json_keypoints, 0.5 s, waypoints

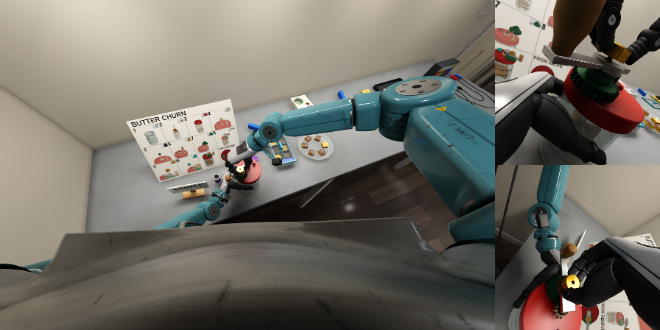R 369 12 195, 0 -1 -100, -8 100 -1, 20, tips 14 28 125, 24 62 126, 6 63 125. L 391 -10 78, 30 -88 -37, -95 -32 0, 96, tips 15 11 123, 21 -104 125, 4 -99 125. Base. Head -3 61. Camera 79 -3 742, 49 -2 -87, -5 -100 0
{"right": {"points": [368.8, 13.5, 315.4, 370.9, -7.9, 195.7, 367.7, 31.6, 195.2], "thumb": [13.5, 28.0, 124.6], "index": [24.0, 62.3, 125.6], "middle": [6.2, 63.0, 124.9]}, "left": {"points": [355.7, 95.7, 121.7, 336.3, -28.6, 77.6, 446.2, 8.5, 77.5], "thumb": [15.4, 11.1, 122.9], "index": [20.8, -103.7, 124.9], "middle": [4.3, -99.4, 125.0]}, "base": [0.0, 0.0, 0.000], "head": [-0.047, 1.062]}

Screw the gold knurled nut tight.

{"right": {"points": [368.5, 13.4, 315.6, 362.0, 2.2, 195.7, 374.3, 23.2, 195.5], "thumb": [16.8, 46.1, 119.6], "index": [21.8, 51.5, 122.0], "middle": [6.8, 57.7, 122.8]}, "left": {"points": [355.8, 94.4, 121.7, 342.7, -27.8, 77.3, 440.6, 5.4, 77.4], "thumb": [14.4, -5.9, 125.9], "index": [20.8, -87.7, 128.9], "middle": [4.3, -88.5, 125.1]}, "base": [0.0, -0.1, 0.000], "head": [-0.045, 1.061]}
